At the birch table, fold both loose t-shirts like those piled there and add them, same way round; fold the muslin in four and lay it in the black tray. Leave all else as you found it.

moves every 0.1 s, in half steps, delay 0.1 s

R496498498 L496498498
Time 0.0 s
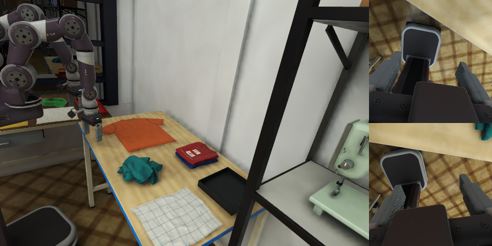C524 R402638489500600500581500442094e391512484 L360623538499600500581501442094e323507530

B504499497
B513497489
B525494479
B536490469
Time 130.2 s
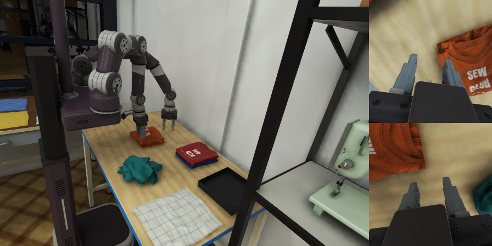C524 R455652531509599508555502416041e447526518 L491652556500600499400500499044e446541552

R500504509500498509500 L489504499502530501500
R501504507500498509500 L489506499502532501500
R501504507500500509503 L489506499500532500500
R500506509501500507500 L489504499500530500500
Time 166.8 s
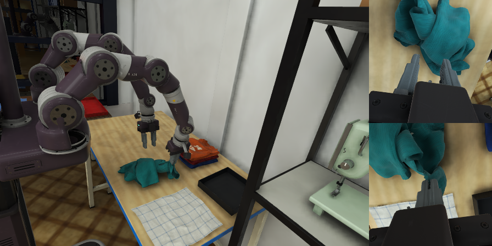C524 R504645464485596522582500557002e478534428 L472639483510599486418500443037e429524483

R487460509493500492500 L457472548505500504500
R481456511493502492500 L454476549506500505500
R478450514494500490500 L454480551508500506500
R473444516494500488500 L454482551506500505500
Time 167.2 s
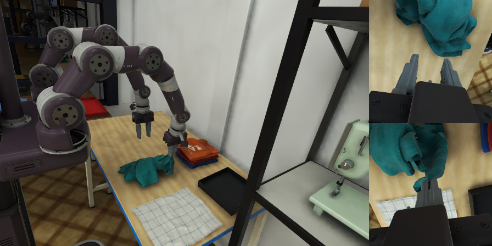C524 R501636466491598516583498556002e472525430 L463633493507599489418500443040e423517487

R470440517494500488500 L454482551506500505500
R469436519494500488500 L452482550508500506500
R469432519494500488500 L454484549508500506500
R470430517494502488500 L455486547507500503500
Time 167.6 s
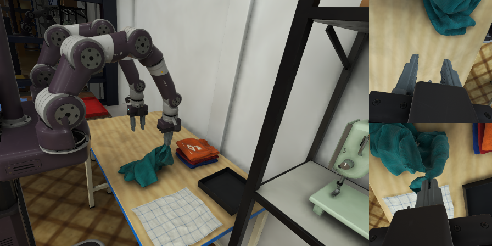C524 R495623470500599512582493557002e462514430 L453629505504600494418500443040e417513492

R471432515495502487500 L457490544506500505500
R473432514498500486500 L461492541506500505500
R479432512501498485500 L464494538505500503500
R482434509505496485500 L465494536504500502500
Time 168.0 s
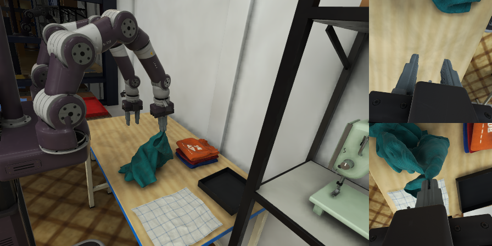C524 R489608474511599510581485556002e451504428 L444627515501600498418500443040e412510496

R482432509510494485500 L466494535
R484430510510494483500 L468494531
R484430510510496483500 L468494529
R485430508510496483500 L472496527
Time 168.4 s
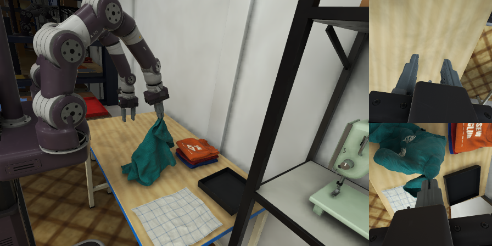C524 R485593477523596516577472558002e442495421 L437626523500600499418500443040e408509500

R488430507511494481500 L476498522
R490428506511494481500 L481498517
R491428505512494484500 L488498512
R491428505515494483500 L492498507
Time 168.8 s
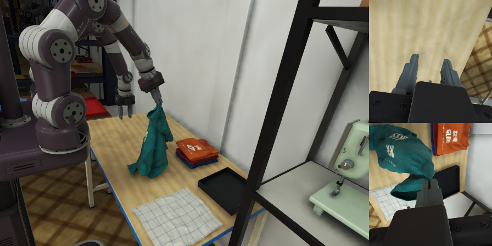C524 R482577479536590525569456557002e433490412 L431626528500600499418500443040e405509503

R491426505518494484500 L493498506
R491426505518492484500 L494498504
R491428505518492484500 L496498505
R492430503518494486500 L496498503
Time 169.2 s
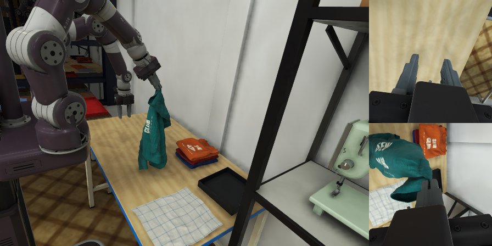C524 R480561480545581538560441554002e427487401 L430626530500600499418500443040e404509504

R493434501517494488500 L497498501
R495446502514494489500
R496458500511496492500 L498498499
R498470499507498494500
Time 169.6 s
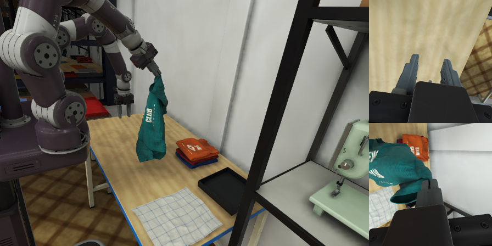C524 R479547481550571550551429549002e423484393 L430626531500600499418500443040e404509505

R498480499504498495500
hold
hold
hold
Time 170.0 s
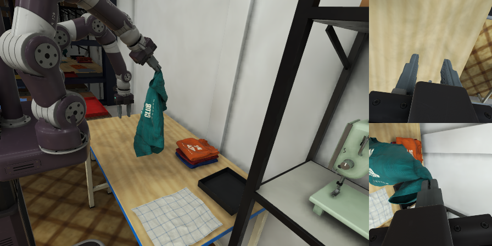C524 R478543481551567553548426547002e422483390 L429626531500600500418500443040e404509505

hold
hold
R500498496 L499498497
hold
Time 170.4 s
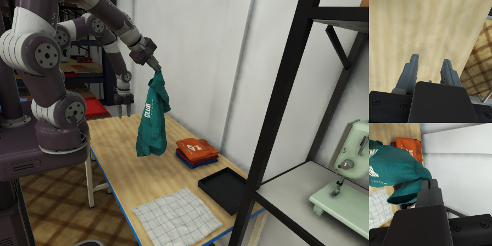C524 R479543481551567553548426547002e422484390 L429626531500600500418500443040e404509505

hold
hold
L499498497
hold
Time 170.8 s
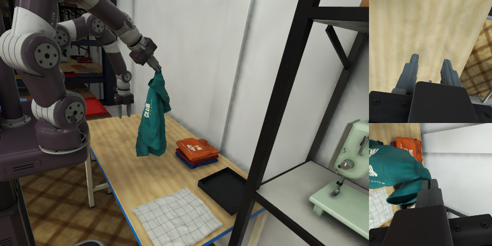C524 R479543481551567553548426547002e422483390 L430626531500600500418500443040e404509505

hold
hold
hold
hold
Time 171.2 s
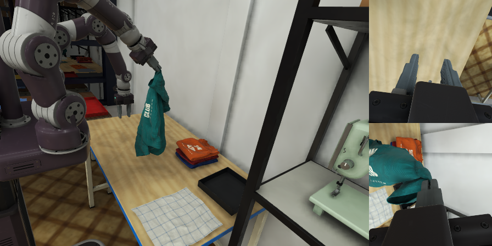C524 R479543481551567553548426547002e422483390 L430626531500600500418500443040e404509505

hold
hold
hold
hold
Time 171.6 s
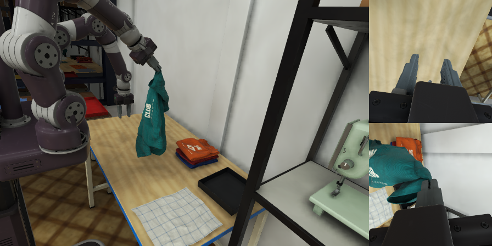C524 R479543481551567553548426547002e422483390 L430626531500600500418500443040e404509505

hold
hold
hold
hold
